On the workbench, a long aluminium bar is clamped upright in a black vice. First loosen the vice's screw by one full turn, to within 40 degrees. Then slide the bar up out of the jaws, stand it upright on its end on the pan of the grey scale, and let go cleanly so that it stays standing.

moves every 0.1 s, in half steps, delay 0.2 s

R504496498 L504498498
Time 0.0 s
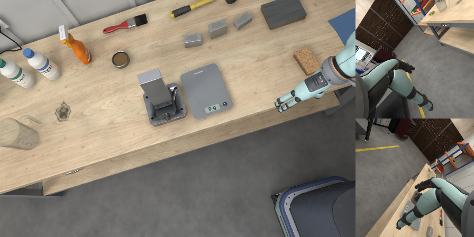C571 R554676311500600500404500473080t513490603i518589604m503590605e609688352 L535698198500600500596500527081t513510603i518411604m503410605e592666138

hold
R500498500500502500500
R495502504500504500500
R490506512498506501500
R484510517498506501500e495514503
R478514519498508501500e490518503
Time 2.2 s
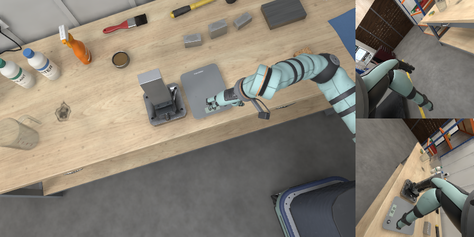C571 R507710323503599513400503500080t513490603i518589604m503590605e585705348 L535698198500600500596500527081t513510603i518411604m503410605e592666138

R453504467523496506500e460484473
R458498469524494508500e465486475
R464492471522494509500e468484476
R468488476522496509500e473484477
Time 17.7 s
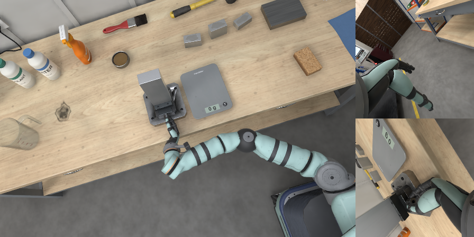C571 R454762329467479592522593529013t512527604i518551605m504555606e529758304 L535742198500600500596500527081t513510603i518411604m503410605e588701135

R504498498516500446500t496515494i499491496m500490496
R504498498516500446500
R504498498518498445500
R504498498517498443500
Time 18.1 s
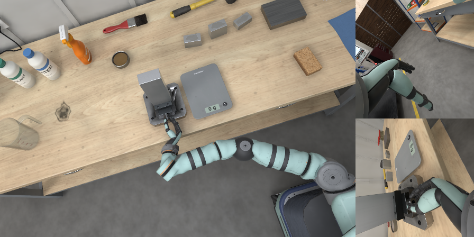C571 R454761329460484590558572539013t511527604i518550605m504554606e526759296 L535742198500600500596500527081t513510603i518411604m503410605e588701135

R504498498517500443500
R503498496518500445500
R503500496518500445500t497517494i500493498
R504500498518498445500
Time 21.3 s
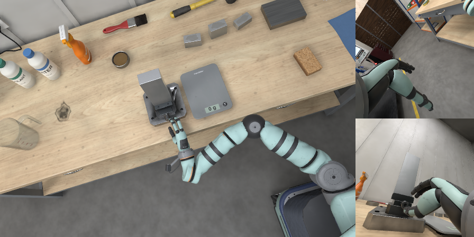C571 R458758323445534576526420554042t513513605i518566606m503567606e536750316 L534742198500600500596500527081t513510603i518411604m503410605e588701135

R531472490444470559500
R531474490435472567500
R530476492428478571500
R528478493421482572500
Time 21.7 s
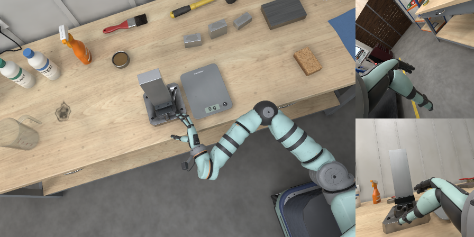C571 R463752319416530546532460586075t513495605i518583606m503583606e547745326 L535742198500600500596500527081t513510603i518411604m503410605e588701135

R526478494418488569500
R527478496414492564500
R526478498411498559500
R524476499409502555500
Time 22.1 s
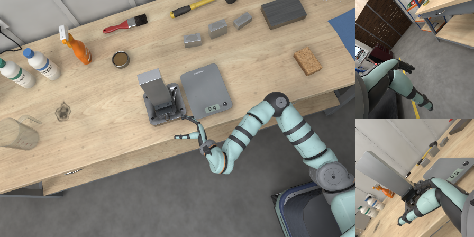C571 R469747317403499525523534591076t513495605i518583606m503583606e556742333 L535742198500600500596500527081t513510603i518411604m503410605e588701135

R523474502407508552500
R522472505405512546500
R520474508407518543500
R519474511409526542500
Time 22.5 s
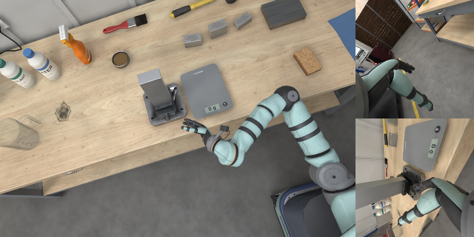C571 R474742318409479537498590544076t513495605i518583606m503583606e565740338 L535742198500600500596500527081t513510603i518411604m503410605e588701135

R516474514411532541500
R513474518413536540500
R511474522417540540500
R507474523419544539500
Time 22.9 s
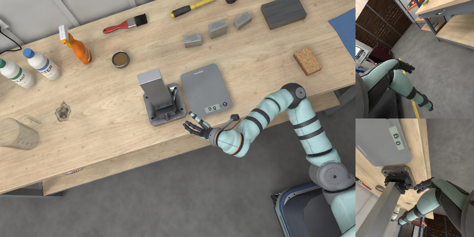C571 R478737322427489567468592480076t513495605i518583606m503583606e569739339 L535742198500600500596500527081t513510603i518411604m503410605e588701135

R505474524419548539500
R504476527420548541500
R503478530422548540500
R502478532422548540500
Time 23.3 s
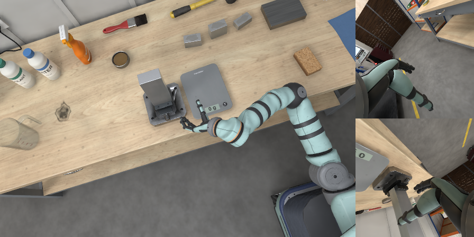C571 R479733329454520586431552450076t513495605i518583606m503583606e570738339 L535742198500600500596500527081t513510603i518411604m503410605e588701135

R503478534420548541500
R502480537420548541500
R500480536420548541500
R500482536422548540500
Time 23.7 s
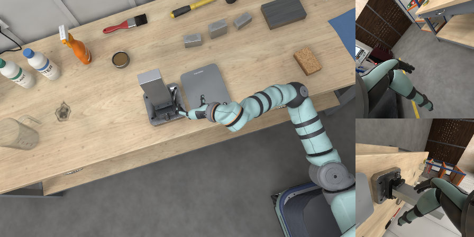C571 R480731336472561574406498467076t513495605i518583606m503583606e571738340 L535742198500600500596500527081t513510603i518411604m503410605e588701135

R498484537423548542500
R495486536421548543500e504506505
R491488536420548541500
R487490533422548540500
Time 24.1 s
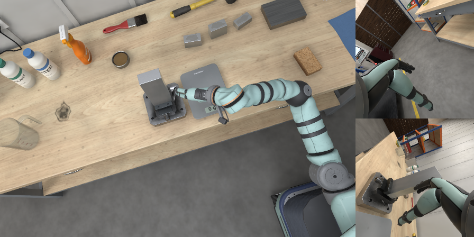C571 R479729343470588538409462516076t513495605i518583606m503583606e574737341 L535742198500600500596500527081t513510603i518411604m503410605e588701135

R485492529422548540500
R482494527424548540500
R480496523431544536500
R477496518441538533500
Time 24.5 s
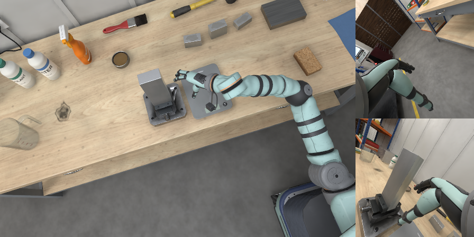C571 R474728350448586497438465570076t513495605i518583606m503583606e575738341 L535742198500600500596500527081t513510603i518411604m503410605e588701135

R479496512451530526500
R482496509461524521500
R487496504472518516500
R489496501483512511500
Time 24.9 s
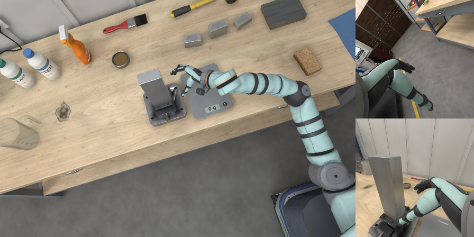C571 R469727353428566480466491594076t513495605i518583606m503583606e574738341 L534742198500600500596500527081t513510603i518411604m503410605e588701135

R496496500492506506500
hold
R504496498500500500500
hold
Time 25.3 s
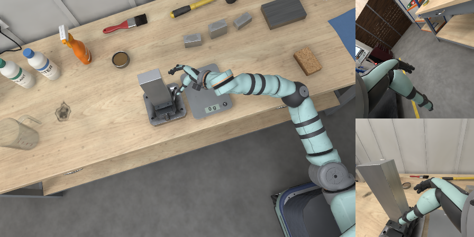C571 R466727354422559478474500596076t513495605i518583606m503583606e572738340 L535742198500600500596500527081t513510603i518411604m503410605e588701135

R504494498 L504496498
R506482499e499486498 L506484499501500502500e506484504
R509464500501500502500e504466500 L509466500e517462507
R513448500499500503500e506448499 L512452501499500503500e519448511
R511440499e501444497 L509446500e518446514
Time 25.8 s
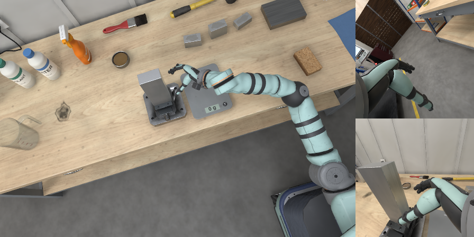C571 R466725354422559479474500596076t513495605i518583606m503583606e572737340 L535740198500600500596500527081t513510603i518411604m503410605e589700135

R504442498e493448495 L504444498e517448512
R498454496e493456495 L498454496e512454510
R498464496e495462498 L498462496e508458507
R501462497e497462499 L501462497e507458505
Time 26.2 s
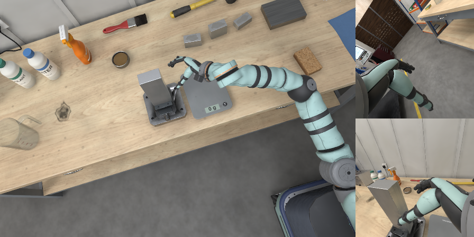C571 R468712354421558478473500596076t513495605i518583606m503583606e574726340 L536728198499600499596501527081t513510603i518411604m503410605e595687138

R501458497e495462498 L502460499e506458508
R501458497e491464495 L501462497e504458509
R498468496502500499500e491468495 L498468496e502462508
R496482497e492476497 L496480497502500499500e498468505
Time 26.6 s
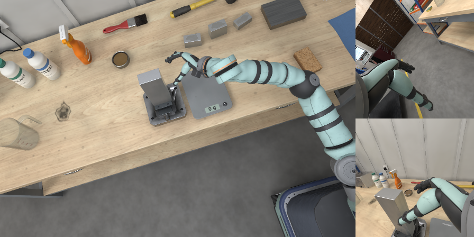C571 R467704354421558478473501596076t513495605i518583606m503583606e574716340 L536720198499600499596501527081t513510603i518411604m503410605e598677139

R496496495e490496498 L496494497
hold
L501500497
R504490498500500500500 L504494498500500500500
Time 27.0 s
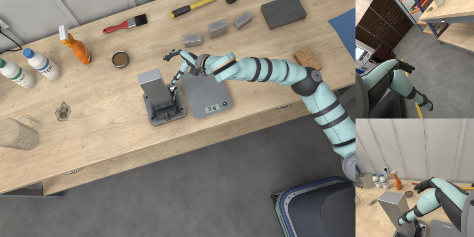C571 R466702354422558478473500596076t513495605i518583606m503583606e573711340 L535717198500600500596500527081t513510603i518411604m503410605e598670140

hold
R506492499t500501500i500498500m500498500 L506494499
R501498497t500504500i500496500m500496500
R491502495m500496500
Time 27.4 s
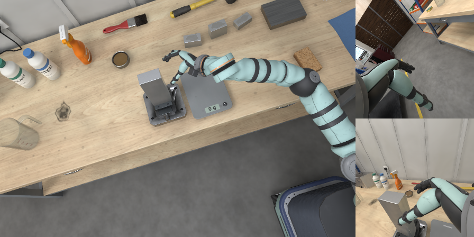C571 R466702354422559478473500596076t513495605i518583606m503583606e573712340 L534717198500600500596500527081t513510603i518411604m503410605e598670140

R481508494i500497500m500496500
R473512491t500503500i500497500m500495500
R469518491t500503500i500497500m500495500
R466522490i500497500m500495500
